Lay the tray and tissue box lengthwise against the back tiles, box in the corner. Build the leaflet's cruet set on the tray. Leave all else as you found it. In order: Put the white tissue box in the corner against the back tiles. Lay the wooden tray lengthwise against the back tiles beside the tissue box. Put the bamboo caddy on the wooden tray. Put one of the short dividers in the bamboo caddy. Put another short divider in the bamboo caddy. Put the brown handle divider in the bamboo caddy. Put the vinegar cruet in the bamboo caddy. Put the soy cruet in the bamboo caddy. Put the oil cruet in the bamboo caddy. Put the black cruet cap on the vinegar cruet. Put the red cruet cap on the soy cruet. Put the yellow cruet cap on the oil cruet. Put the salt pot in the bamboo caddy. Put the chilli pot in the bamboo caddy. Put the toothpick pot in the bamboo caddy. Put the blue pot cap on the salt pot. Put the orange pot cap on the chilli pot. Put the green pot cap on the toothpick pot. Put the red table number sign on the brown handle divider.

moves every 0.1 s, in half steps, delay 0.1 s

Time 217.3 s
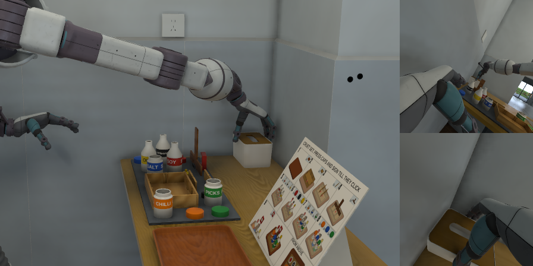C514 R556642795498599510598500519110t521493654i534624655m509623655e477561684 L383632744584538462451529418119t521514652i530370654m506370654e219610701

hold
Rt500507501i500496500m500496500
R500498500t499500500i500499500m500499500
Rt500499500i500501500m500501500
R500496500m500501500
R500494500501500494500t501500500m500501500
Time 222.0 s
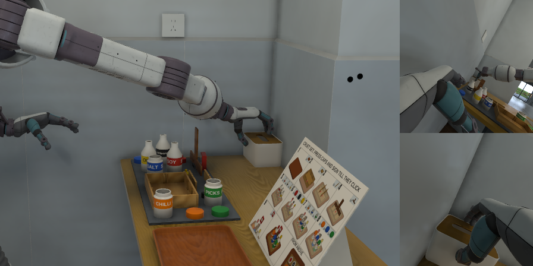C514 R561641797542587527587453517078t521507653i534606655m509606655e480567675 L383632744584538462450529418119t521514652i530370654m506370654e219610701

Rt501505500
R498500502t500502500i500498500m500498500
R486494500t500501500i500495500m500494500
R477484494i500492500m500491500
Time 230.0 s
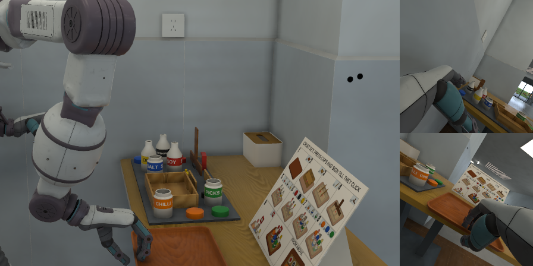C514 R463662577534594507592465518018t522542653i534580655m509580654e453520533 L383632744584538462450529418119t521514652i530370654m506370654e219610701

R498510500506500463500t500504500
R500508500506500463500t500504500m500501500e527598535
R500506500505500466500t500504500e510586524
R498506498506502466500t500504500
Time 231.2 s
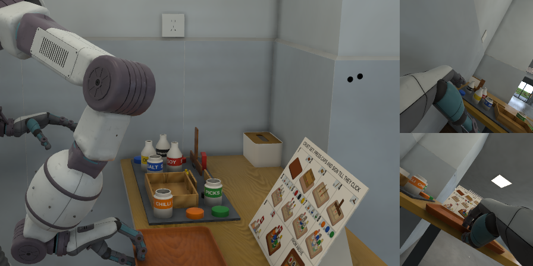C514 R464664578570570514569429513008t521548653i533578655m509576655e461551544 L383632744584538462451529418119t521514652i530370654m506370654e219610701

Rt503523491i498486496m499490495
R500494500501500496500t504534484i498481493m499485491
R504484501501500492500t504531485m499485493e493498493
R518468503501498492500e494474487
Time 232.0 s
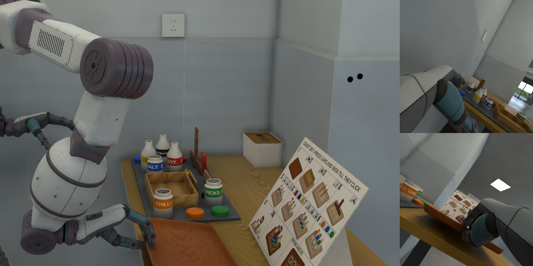C514 R470655579573567517565426514000t522555651i534574654m510574654e460542541 L383631743584538463451529418119t521514652i530370654m506370654e219610701

R571402512503486492500
R570402516503486492500
R569404524503486492500
R561416547503490492500e473422490
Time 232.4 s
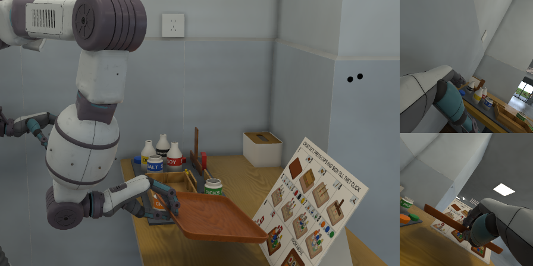C514 R484636582573564523561423519000t522555651i534574654m510575655e457518537 L383632743584538463451529418119t521514652i530370654m506370654e219610701

R549428573503492492500e475448490
R529452598501500494500
R510474613501506496500
R496494623503510496500
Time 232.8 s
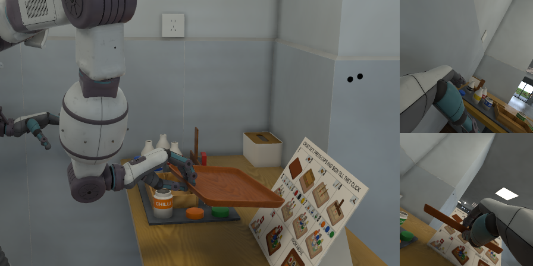C514 R494621598574562526558421521000t522555651i534574654m510575655e453506535 L383632744584538463451529418119t521514652i530370654m506370654e219610701

R490500624502508498500t504528486i496482493m498483491
R488504622500508498500
R488504622500508498500
R488504624500508498500
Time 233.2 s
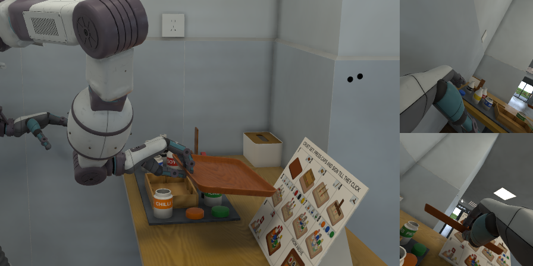C514 R492621622576561521559421517000t522555651i533575654m510575655e458519537 L383632744584538463451529418119t521514652i530370654m506370654e219610701

R492502622502508498500
R498502621500508498500
R504502622500508498500
R512500622500508498500
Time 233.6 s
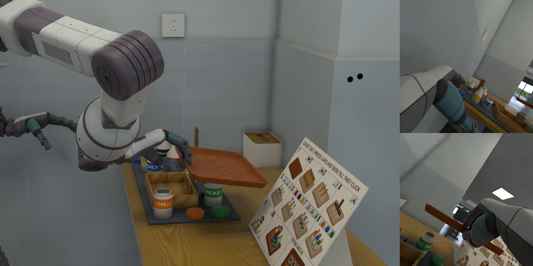C514 R491622643577561517560421514000t522555651i533575654m510575655e465540546 L383632744584538463451529418119t521514652i530370654m506370654e219610701

R521498621502508498500
R534496617
R542494612500500498500
R551492608500496500500e527544567
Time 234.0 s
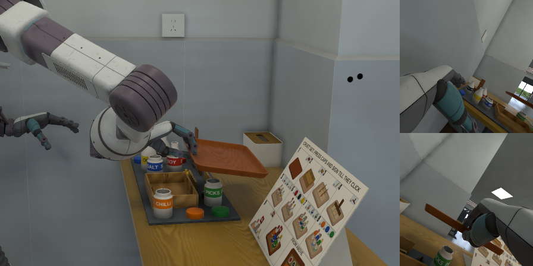C514 R496622670578562513561421510000t522555651i533575654m510575655e472560560 L383632744584538463451529418119t521514652i530370654m506370654e219610701

R558492603e527534567
R567492600e526528565
R571490597500496500500e522524562
R574490593t504527487e522520562
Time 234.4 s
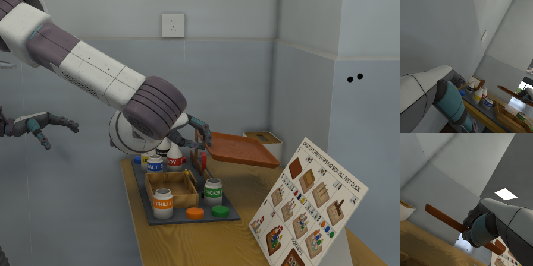C514 R508621691577562514561422511000t522555651i533575654m510575655e477568574 L383631744584538463451529418119t521514652i530370654m506370654e219610701

R574490591e522518562
R576494592502498500500e520518566
R575504589500496502500e518518566
R571534574498496512500e513516557
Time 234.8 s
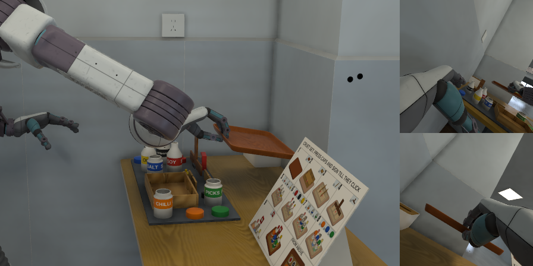C514 R521619707576563514562423512000t522555651i533575654m510575655e482572587 L383632744584538463451529418119t521514652i530370654m506370654e219610701

R562566553496498526500e509514544
R552590529494500536500e503510529
R540602513494498537500e501510518
R532596503494498537500e500506512
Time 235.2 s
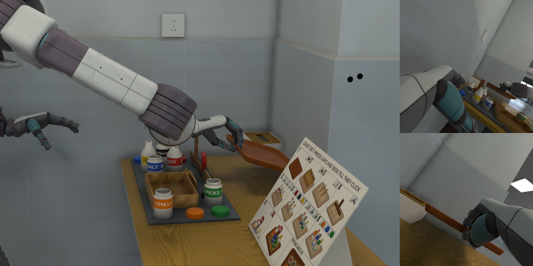C514 R534634720562577512576437516000t522555651i533575654m510575655e484576598 L383632744584538463451529418119t521514652i530370654m506370654e219610701

R525586498494500539500e502502511
R523570498494500537500e504496511
R520564499494500536500
R516548501495500530500
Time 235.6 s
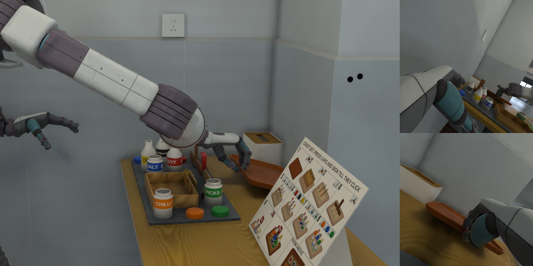C514 R538649720543590508588456518000t522554651i532573654m510573654e484576601 L383632744584538463451529418119t521514652i530370654m506370654e219610701

R510534502496500526500t505531485i499486494
R508526499496500522500m498488494
R508522499495500519500t505534483i499487495m498490495
R508520501495498519500
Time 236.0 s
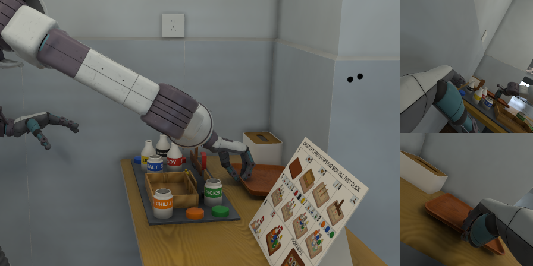C514 R539657721526596506594473519000t522550653i533571653m509569651e484576603 L383632744584538463451529418119t521514652i530370654m506370654e219610701

R506516501495498519500
R504510501t504536482i498488495m500491496
R502504500497500508500t503535483i498489496m500492496
hold
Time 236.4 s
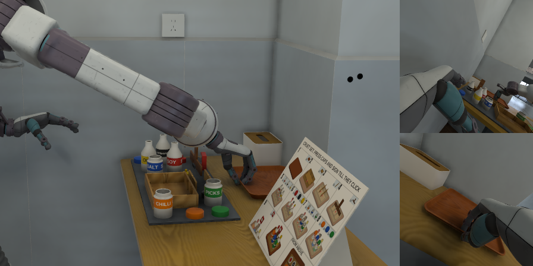C514 R540660721517598504596483520000t523549653i533570653m508570652e485576604 L383632744584538462451529418119t521514652i530370654m506370654e219610701

hold
R502502500t502529487i499492497m500493497
R506500501t501511496i499497499m500497499
R508498501t500499500i500501500m500501500
R512496502
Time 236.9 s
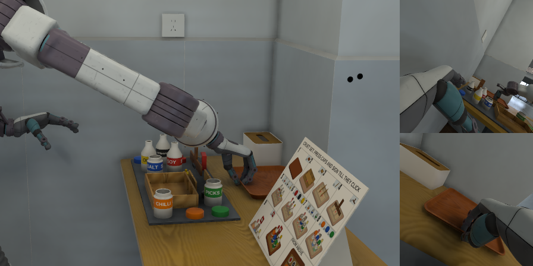C514 R540660721516599504597483520001t522548653i533570652m509570652e485576604 L383632743584538462451529418119t521514652i530370654m506370654e219610701

R512496502i500502500m500501500
R512498504t500500499m500501500
R512498502t500499499i500503500m500503500
R512500502t500494499i501507501m500507501
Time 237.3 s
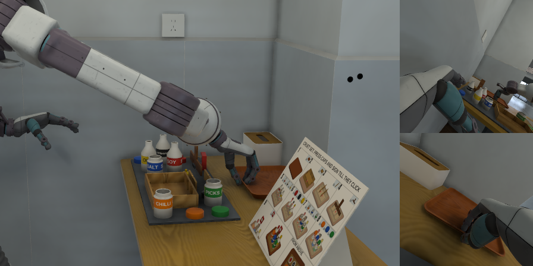C514 R542660721515599503597485520006t522545654i533572652m509571652e485576605 L383632744584538463451529418119t521514652i530370654m506370654e219610701

R512498502t499492499i501508502m500508502e505492507
R512500502t499494499
R514498502t498496499m500502502
R512500502
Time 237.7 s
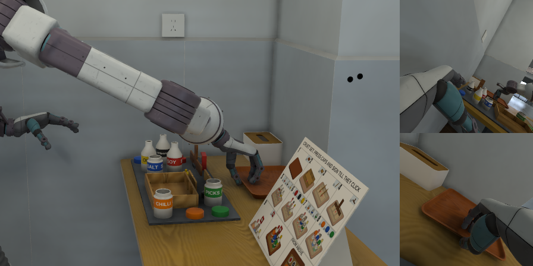C514 R545660722515599503597485520024t522534653i534580654m509579654e486575607 L383632744584538463451529418119t521514652i530370654m506370654e219610701

R512500502t499502499i500499500
R512500502t499505499i500498500
R500500500t500507499
Rt500510499
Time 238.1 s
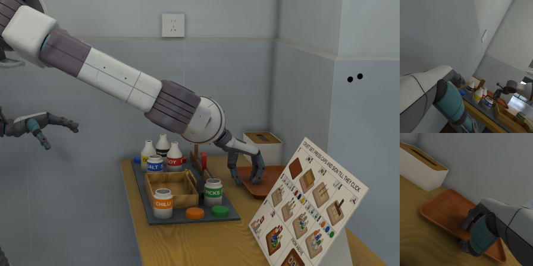C514 R546660722515599503597485520029t521529653i534579654m509579655e486575608 L383632744584538463451529418119t521514652i530370654m506370654e219610701

Rt500511499
Rt500511499
Rt500512498
Rt500512498
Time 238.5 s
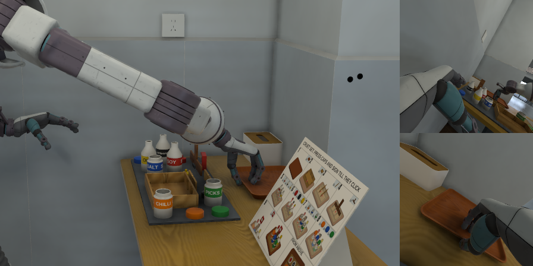C514 R546660722515599503597485520025t521532654i534578654m509579655e486575607 L383632743584538462451529418119t521514652i530370654m506370654e219610701

Ri500501500
R500496498t501512498
R494490497t501512497
R494470497t501512497
R496450497
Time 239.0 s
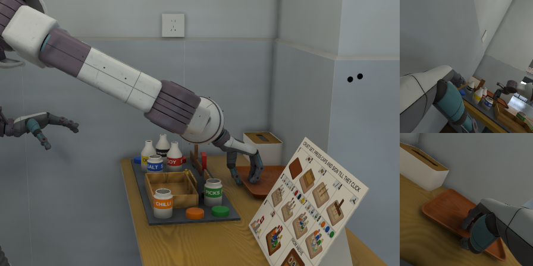C514 R545659722515599503597485520021t521537653i534579654m509579655e486575606 L383632744584538462451529418119t521514652i530370654m506370654e219610701

R485434491
R466434482t501505499
R436454469500500502500t501502500e501472456
R413474459499500504500t500495501e496478451
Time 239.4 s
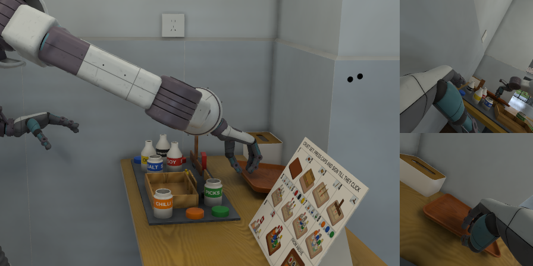C514 R541648720515599503597484520013t522545651i534579654m509579655e487570602 L383632744584538462451529418119t521514652i530370654m506370654e219610701

R398490453497500506500t500492502e490484448
R395492450e488488449
R395496450499500506500e488488451
R395496450499500506500e487490453
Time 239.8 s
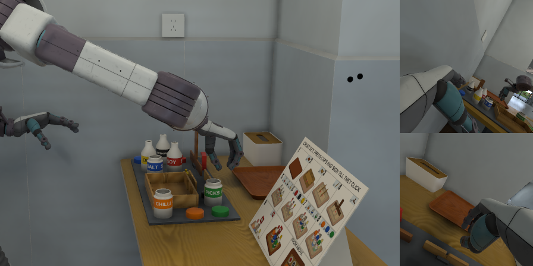C514 R523644711513599503597486520019t522539653i534579654m509579655e485567591 L383631744584538462451529418119t521514652i530370654m506370654e219610701

R397492451499500506500t500499500e487490457
R397492451e486490461
R395496450497502506500e487492466
R394494452497502506500e487494469
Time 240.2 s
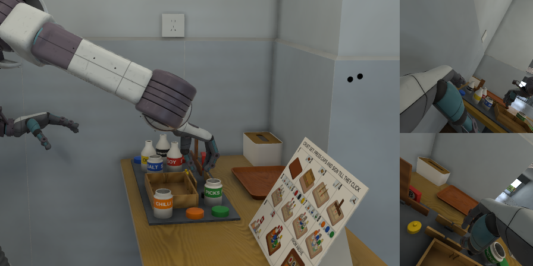C514 R503643701511599503597489520021t522537653i534579654m509579655e483565582 L383632744584538462450529418119t521514652i530370654m506370654e219610701

R395494450497500506500e487496469
R395494450499500506500e486498473
R397496451499500506500e487500478
R402496454497500506500
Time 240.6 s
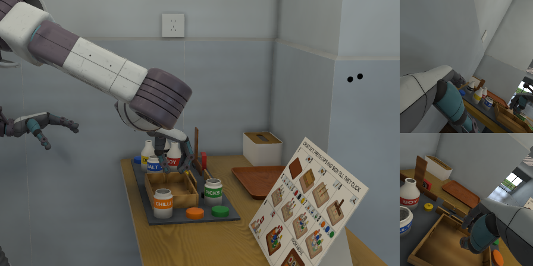C514 R482642691508600502598492520021t522537653i534579654m509579655e480564576 L383632744584538462450529418119t521514652i530370654m506370654e219610701

R425512465
R455528480
R481530493
R492516499
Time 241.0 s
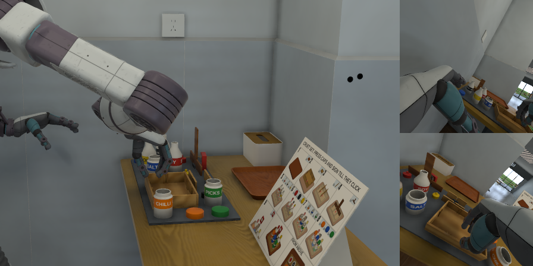C514 R468643684506600501598494520021t522537653i534579654m509579655e478566573 L383632743584538462450529418119t521514652i530370654m506370654e219610701

R498506500
hold
hold
hold
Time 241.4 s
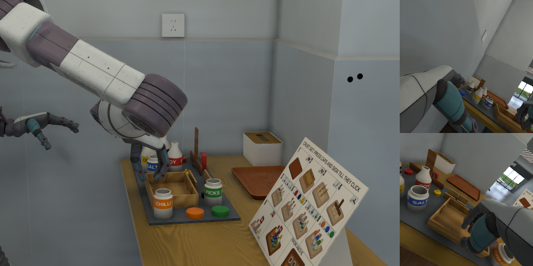C514 R466646684506600501598494520021t522537653i534579654m509579655e478567573 L383632744584538462450529418119t521514652i530370654m506370654e219610701

R498520502t500501500m501499500
R496542501502500500500t500504500i500496500m501495500
R496554501t500505500
R498546502i500496500m500495500
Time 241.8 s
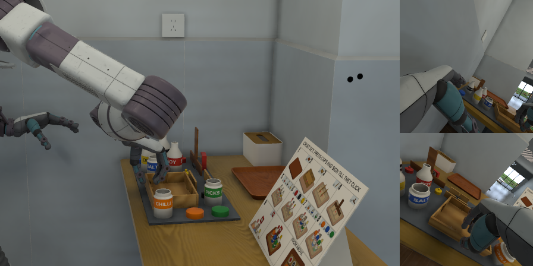C514 R465650684505600501598495520019t522538653i534578654m509578655e477569574 L383632744584538462450529418119t521514652i530370654m506370654e219610701

R498530502t500504500i500496500m500494500e501510508
R498514502t500504500i500496500m500494500
Rt499504500i500496500m500494500
Rt499504500i500495500m499501499
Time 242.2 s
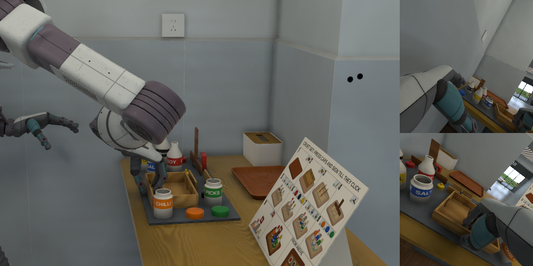C514 R465656684505600501598494520008t522543653i534573654m510571655e477571575 L383632744584538462450529418119t521514652i530370654m506370654e219610701

Rt500504500i500495500
Rt500499500i500495500
Rt500505498i499498499m500496499
Rt501514495i498494497m500491497
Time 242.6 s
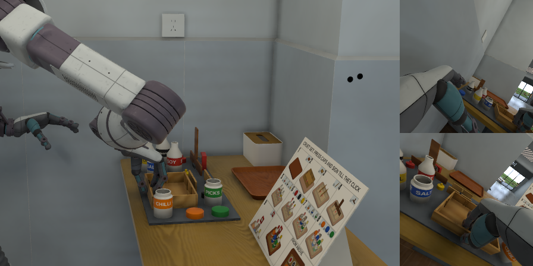C514 R465656684505600502598494520004t521546654i534569655m509571654e477571575 L383632744584538462451529418119t521514652i530370654m506370654e219610701

Rt503524491i497491495m499488495
Rt503526490i497489495m499489495
hold
Rt503524491i498489496
R500496500501502494500m499489495
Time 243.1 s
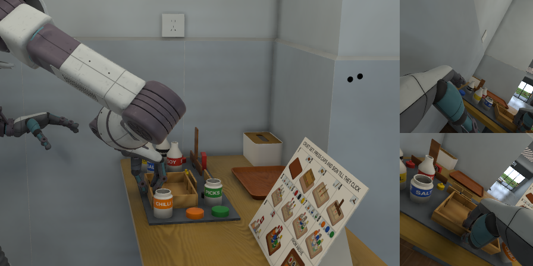C514 R465656684505600501598494520000t521548653i533568654m509568654e477571575 L383632744584538462451529418119t521514652i530370654m506370654e219610701

R498490500502502488500
R496488499505500485500
R496486499505500485500
R496486499503500484500
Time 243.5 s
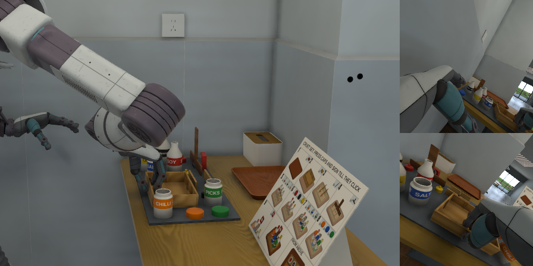C514 R465655684513599503597487519000t521548653i533569654m509569654e476573576 L383632744584538462451529418119t521514652i530370654m506370654e219610701

R496486499503500484500
R496486499503500482500
R496486499503500482500t503522491i498487495m499487493
R496486499503500482500
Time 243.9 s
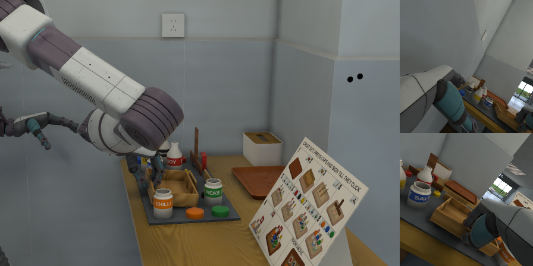C514 R465652684524597505595476519001t521549653i533570655m509570655e475575576 L383632744584538462450529418119t521514652i530370654m506370654e219610701

R496486499503500482500
R496476499502500486500
R498460502502500490500
R504430503e511476498
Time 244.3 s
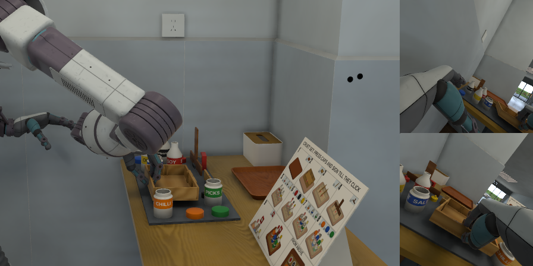C514 R465648684533594507592466518001t522549652i534570655m509570655e475578577 L383632744584538462451529418119t521514652i530370654m506370654e219610701

R513412506e517462497
R543416519e521454497
R574444532e520460501
R598472544e519466505
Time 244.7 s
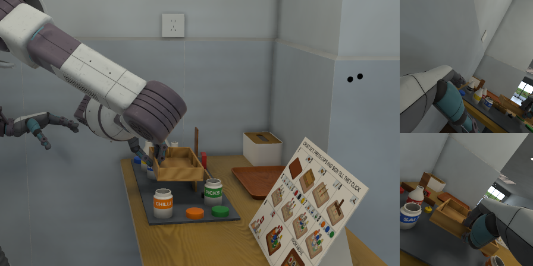C514 R470633687534594507592465518001t522549652i534570655m509570655e477572577 L383632743584538462451529418119t521514652i530370654m506370654e219610701

R608488548e515474509
R610496548t503521492m498485492e514480512
R610498548e515486519
R608498548
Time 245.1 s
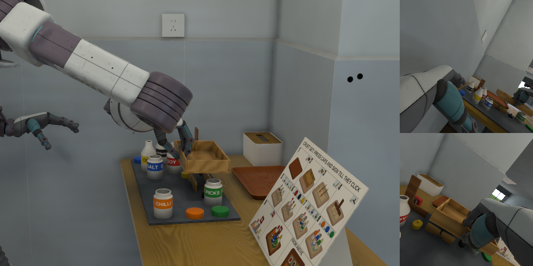C514 R488630695534594507592466518001t522549652i534570655m509570655e481566579 L383632744584538463451529418119t521514652i530370654m506370654e219610701

R610496548
R610498548
R610498548e513498531
R608498548503498496500e515496535
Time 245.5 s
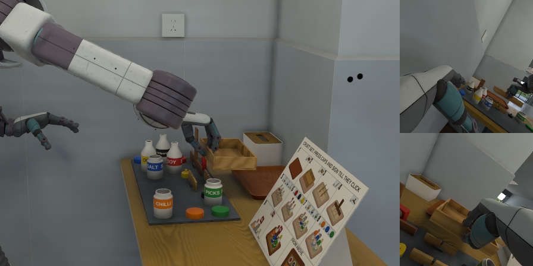C514 R513630706534594506592466518001t521549652i534570655m508570655e483565584 L383632744584538463451529418119t521514652i530370654m506370654e219610701

R608498548e516498539
R607502550e515506545
R608506548e512510549
R594530544e508518550
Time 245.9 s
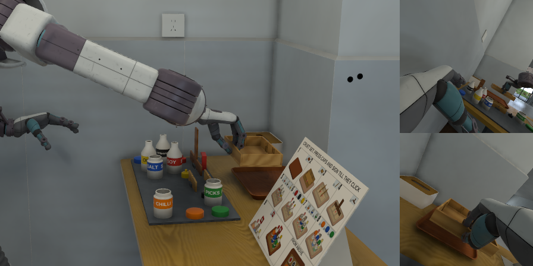C514 R534631716534594507592465519001t521549652i534570655m508570655e486565592 L383632744584538463451529418119t521514652i530370654m506370654e219610701

R577558535e502528547
R545576520e496534536
R521566509e492530523
R502548500
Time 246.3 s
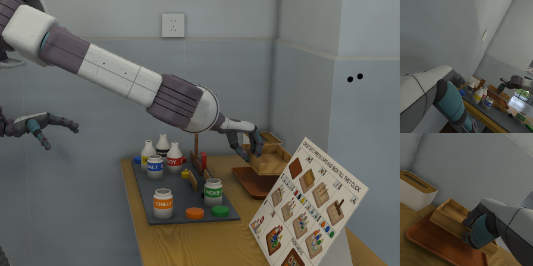C514 R548641722534594507592465519001t521549652i534570655m508570655e487570602 L383632744584538463451529418119t521514652i530370654m506370654e219610701

R496534499t502520492m499484491
R498520500
R498512502
R500506500
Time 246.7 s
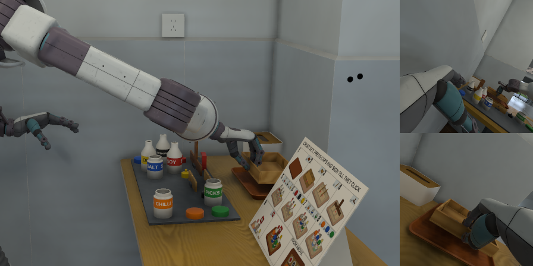C514 R548647722535594508592465519001t521549652i534570655m508570655e486573603 L383632744584538462451529418119t521514652i530370654m506370654e219610701

hold
R500500498
hold
hold
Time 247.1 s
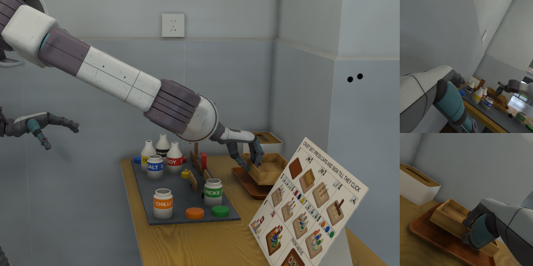C514 R548648722535594508592465519001t521549652i534570655m508570655e486573603 L383632744584538462451529418119t521514652i530370654m506370654e219610701

hold
R498514500499500494500
R498530498497498491500
R496538497
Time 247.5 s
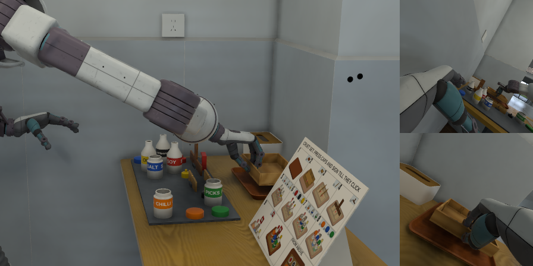C514 R548650722536593507591463519001t521549652i534570655m508570655e486574604 L383632744584538462451529418119t521514652i530370654m506370654e219610701

R500528498501500496500
R500520500
R500520500500500498500e501504506
R498512500
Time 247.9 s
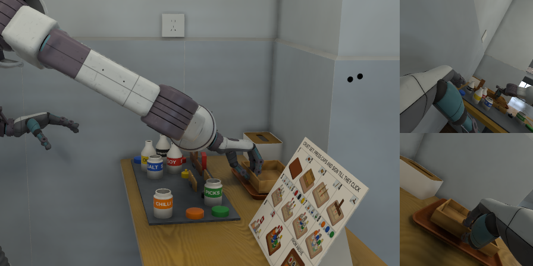C514 R548656722538592507590461519001t521548652i534570655m508570655e484577605 L383632744584538462450529418119t521514652i530370654m506370654e219610701

hold
R500498500
hold
hold
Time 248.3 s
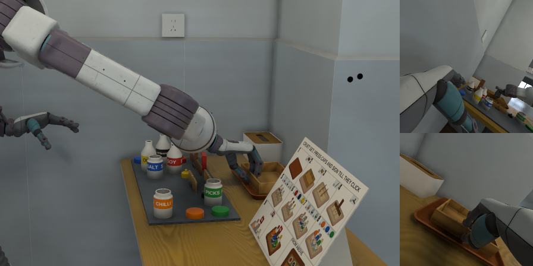C514 R548657722538592507590461520001t521548652i534570655m508570655e485577605 L383632744584538462451529418119t521514652i530370654m506370654e219610701

Rt503519493
hold
R500498500500500500500t501510497i498493498m500492496
Rt499500500i500500501m500499500
R500494500t500499500i500501500m500501500
R500492500
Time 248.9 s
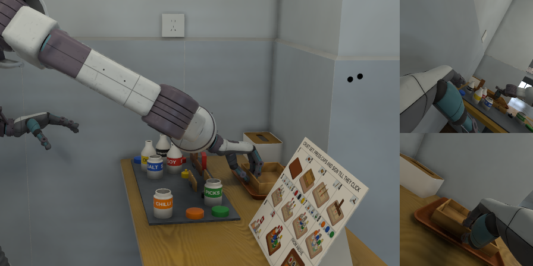C514 R548657722538592507590462520002t521548653i534570655m509570655e485577605 L383632744584538462451529418119t521514652i530370654m506370654e219610701

R500478500t500500499i500501499m500501499
R500458500t500500499
R482448499499500504500t500496500i500505500m500505500
R448456498498500514500t500493500i500507499m500507499
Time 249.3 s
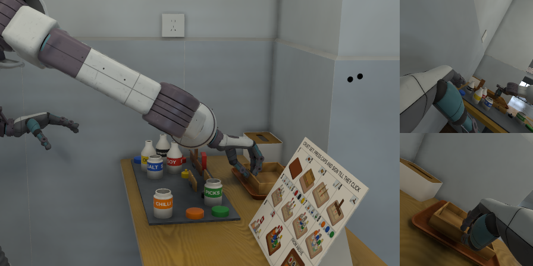C514 R548653722538592507590461520006t521545652i534572655m508572655e485576604 L383632744584538462451529418119t521514652i530370654m506370654e219610701

R415472496496500524500i499505500m500505500e505478485
R399480498493502529500t500496501e506480489
R395486497493502531500m501500500e503486492
R393492497493500531500e503494494
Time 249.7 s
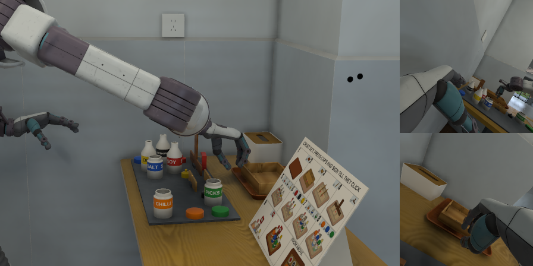C514 R534646721526596505594473520018t521539653i534578655m508578654e486572601 L383631744584538463451529418119t521514652i530370654m506370654e219610701

R407490497495500528500e501494496
R427492498496502522500e502496500
R456494499498502514500
R478500500
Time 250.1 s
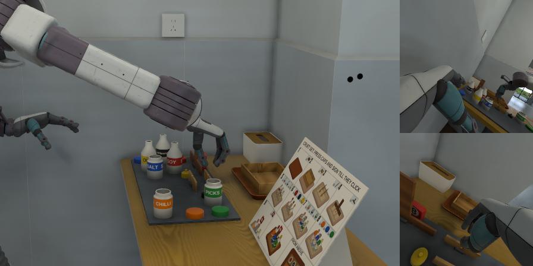C514 R513644720508600502598492520018t521538654i533577655m509577654e486571600 L383631743584538462451529418119t521514652i530370654m506370654e219610701

R494500501499500504500
hold
hold
hold
